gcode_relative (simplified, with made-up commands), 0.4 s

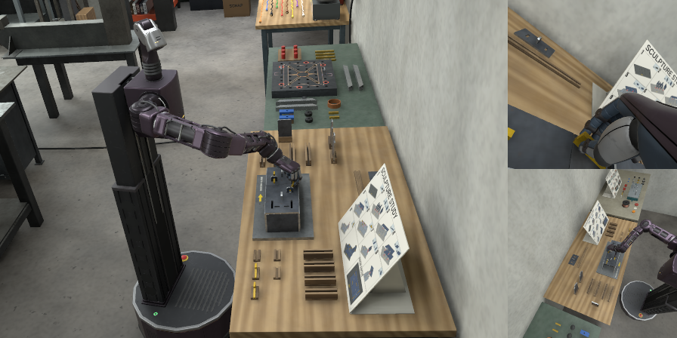R 569 -51 123, 12 -3 -99, 99 -12 12, 0, tips 14 34 104, 20 46 105, 5 45 105, -8 33 50, -17 32 45. Base. Camera 882 -1595 1246, -24 80 -56, 97 24 -7

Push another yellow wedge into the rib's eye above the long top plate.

G91 G1 X-7.1 Y-5.7 Z-0.7 A0.0 B0.1 C11.7 S0.0
